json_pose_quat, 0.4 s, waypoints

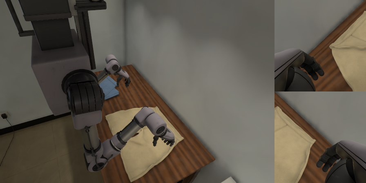R 361 -271 262, -17 -2 -99, 98 13 -17, 52, tips 15 13 124, 23 80 125, 5 80 125, -14 80 122, -35 80 110. L 361 270 263, -17 3 -98, -98 14 17, 52, tips 15 -14 125, 23 -80 126, 5 -81 125, -14 -80 121, -35 -81 110. Base. Camera 10 -641 1015, 36 68 -64, 90 -44 4
{"right": {"position": [0.361, -0.271, 0.262], "rotation": [0.056, -0.655, -0.751, 0.065], "gripper": 0.052, "thumb": [0.015, 0.013, 0.124], "index": [0.023, 0.080, 0.125], "middle": [0.005, 0.080, 0.125], "ring": [-0.014, 0.080, 0.122], "little": [-0.035, 0.080, 0.110]}, "left": {"position": [0.361, 0.270, 0.263], "rotation": [0.055, 0.654, -0.752, -0.067], "gripper": 0.052, "thumb": [0.015, -0.014, 0.125], "index": [0.023, -0.080, 0.126], "middle": [0.005, -0.081, 0.125], "ring": [-0.014, -0.080, 0.121], "little": [-0.035, -0.081, 0.110]}, "base": [0.000, 0.000, 0.000]}

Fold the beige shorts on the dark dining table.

{"right": {"position": [0.361, -0.270, 0.262], "gripper": 0.051}, "left": {"ring": [-0.014, -0.081, 0.122], "little": [-0.036, -0.081, 0.110]}, "base": [-0.001, 0.011, -0.026]}
